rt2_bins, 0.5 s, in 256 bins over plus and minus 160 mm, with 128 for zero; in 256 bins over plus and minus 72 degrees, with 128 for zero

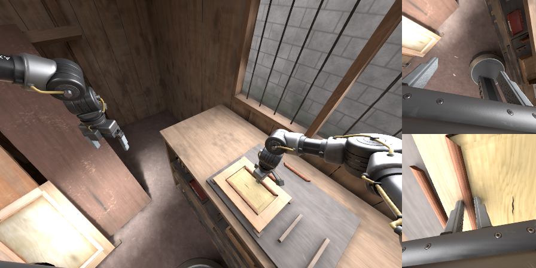R 539 -263 53, 6 -8 -99, -65 76 -10, 21. L 495 393 300, 0 0 -100, 0 -100 0, 110. Base. Camera 131 7 758, 71 6 -70, 8 -100 0

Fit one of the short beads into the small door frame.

0 157 85 149 136 135 130 202 128 128 128 128 128 128 0 128 128 128
